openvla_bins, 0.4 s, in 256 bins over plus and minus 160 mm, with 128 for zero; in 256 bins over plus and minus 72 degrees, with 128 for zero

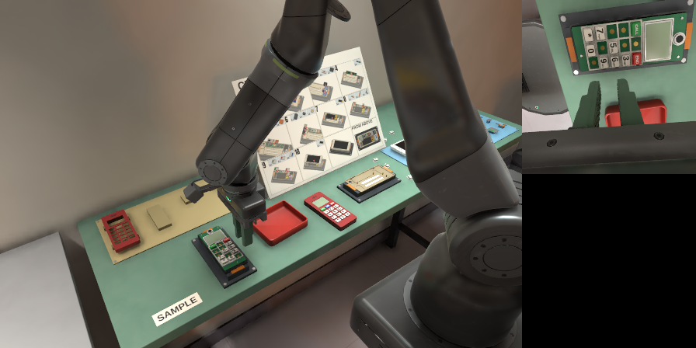R -35 124 744, 3 81 58, -52 -48 70, 18. Base. Camera 594, -4 -81 -58

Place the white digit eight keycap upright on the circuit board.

196 92 173 129 164 154 41 128 128 128
